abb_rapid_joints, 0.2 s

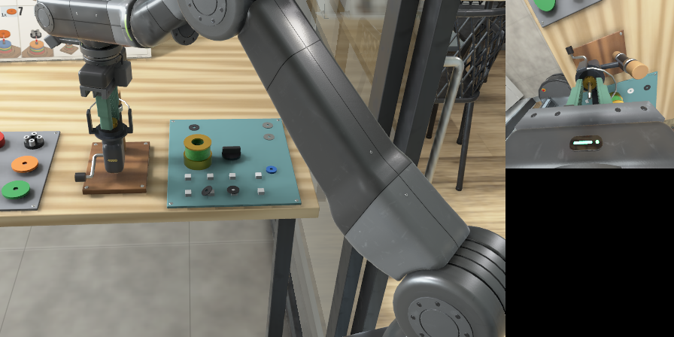R joints -35 59 43 0 78 -30, 661 337 137, 0 0 -100, 90 -43 0, 25. Torso joints 502. Base. Camera -300 379 734, 76 -25 -60, -29 -96 4
MoveAbsJ [-34.7,59.2,43.4,-0.1,77.5,-29.6], vmax, fine, tool0;
g_MoveTo 24.8;
Set_torso [502.4];
Set_base [0.0,0.0,0.0];

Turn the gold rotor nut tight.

MoveAbsJ [-34.7,59.3,43.0,0.0,77.9,-1.7], vmax, fine, tool0;
g_MoveTo 19.0;
Set_base [0.1,0.1,0.0];
